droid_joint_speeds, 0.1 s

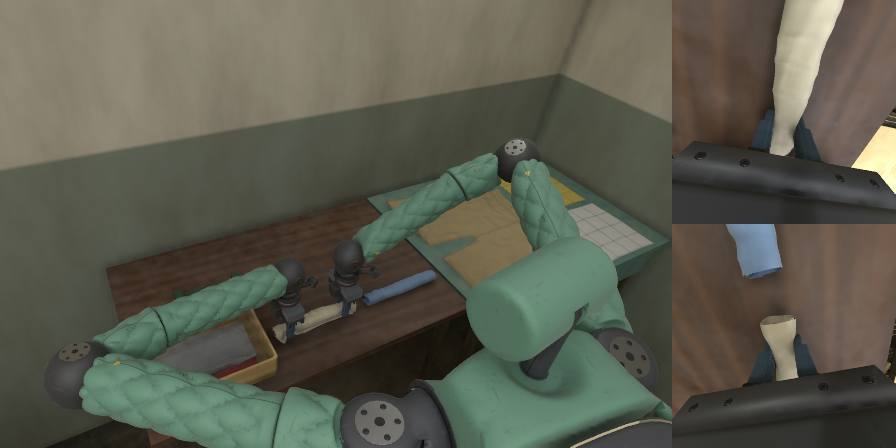R joints 109 16 -122 114 -84 59 -8, 623 68 22, 1 0 -100, -99 -15 -1, 25. L joints 84 59 -96 127 81 -83 -12, 596 243 22, -1 0 -100, -99 -15 1, 26. Torso joints 591. Camera -224 486 1073, 72 -32 -62, -35 -93 7

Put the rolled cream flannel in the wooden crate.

[0.07, 0.04, 0.07, 0.05, 0.07, 0.07, -0.02, 0.86, 0.07, 0.01, 0.07, 0.02, 0.10, -0.08, -0.01, 0.85, 0.001]
